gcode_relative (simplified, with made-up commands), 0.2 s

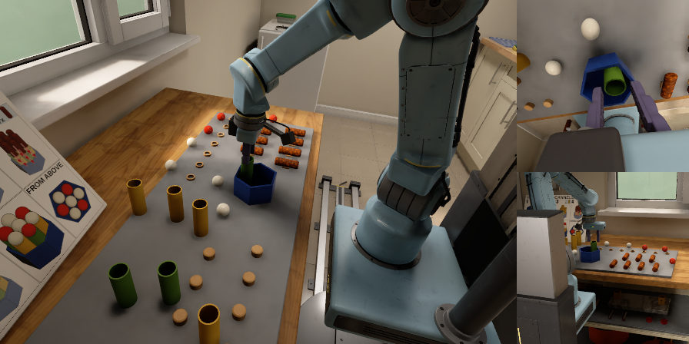R 426 1 111, 2 -1 -100, 0 -100 1, 36. Base. Camera 290 569 495, 15 -80 -59, -97 -24 8

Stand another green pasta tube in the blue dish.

G91 G1 X3.8 Y33.6 Z9.7
